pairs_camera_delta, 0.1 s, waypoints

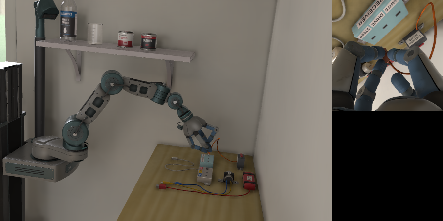R 191 166 1739, 58 80 13, 81 -55 -22, 22, tips 0 -20 157, 13 0 159, 0 21 124, -15 0 161. Base. Camera 678, 9 -96 -25

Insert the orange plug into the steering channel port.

position x=+2 y=+3 z=-3 rotation rx=-0.3 ry=+1.1 rz=-0.9 grip=+1 thumb thumb_x=+0 thumb_y=-1 thumb_z=-1 index index_x=-17 index_y=+0 index_z=-10 middle middle_x=+0 middle_y=+0 middle_z=+0 ring ring_x=+18 ring_y=+0 ring_z=-9 | base forward=+0 left=+0 turn_left=+0.0
